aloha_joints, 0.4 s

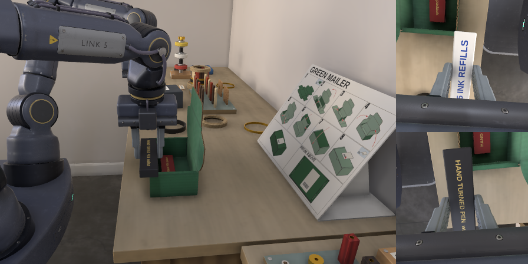R joints 24 15 52 101 -24 77 -55, 394 -137 142, 0 13 -99, 100 0 0, 35. L joints 42 13 67 102 -21 78 -60, 381 159 154, 0 -17 -98, -100 1 0, 29. Torso joints 385. Base. Camera 395 -753 445, 15 91 -39, 99 -15 4
[0.729, 0.221, 1.169, 1.776, -0.370, 1.369, -1.051, 0.27, 0.419, 0.265, 0.911, 1.756, -0.413, 1.343, -0.967, 0.32, 0.385, 0.000, 0.000, 0.000]

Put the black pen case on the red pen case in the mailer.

[0.731, 0.219, 1.170, 1.777, -0.368, 1.368, -1.052, 0.23, 0.157, 0.493, 0.853, 1.676, -0.558, 1.309, -0.718, 0.29, 0.385, 0.000, 0.000, 0.000]
